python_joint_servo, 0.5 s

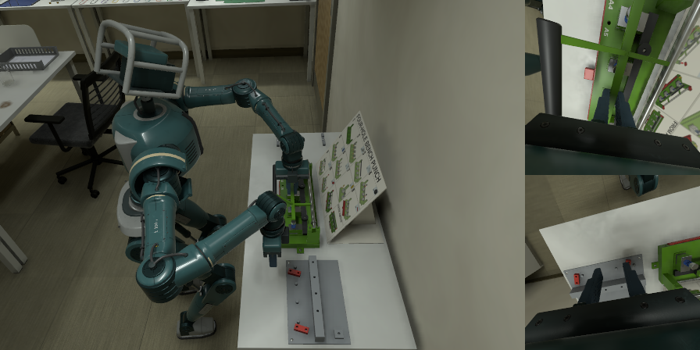R joints 90 93 -83 122 -87 95 -139, 325 -415 150, 1 0 -100, 21 98 0, 36. L joints 97 -11 -101 65 101 -81 -28, 454 -129 110, 2 -1 -100, 98 -21 2, 12. Torso joints 331. Base. Camera 217 -1004 1007, 11 73 -67, 98 -19 -4
right.servo_j([1.570, 1.629, -1.457, 2.125, -1.516, 1.663, -2.432])
right.gripper.move(0.036)
left.servo_j([1.689, -0.186, -1.765, 1.132, 1.756, -1.417, -0.489])
left.gripper.move(0.012)
torso.move(0.331)
base.move(0.000, 0.000, 0.000)

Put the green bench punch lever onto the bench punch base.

right.servo_j([1.570, 1.630, -1.457, 2.127, -1.516, 1.663, -2.432])
left.servo_j([1.671, -0.189, -1.775, 1.131, 1.739, -1.403, -0.486])
left.gripper.move(0.007)
